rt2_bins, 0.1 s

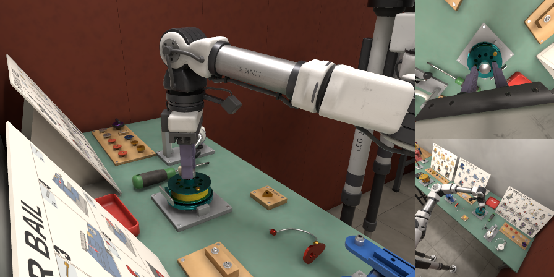R 679 -297 86, 1 0 -100, 79 62 1, 32. Base. Camera 1056 113 377, -67 -64 -38, -68 73 -2

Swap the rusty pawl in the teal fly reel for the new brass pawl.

0 128 128 128 128 128 117 219 128 128 128
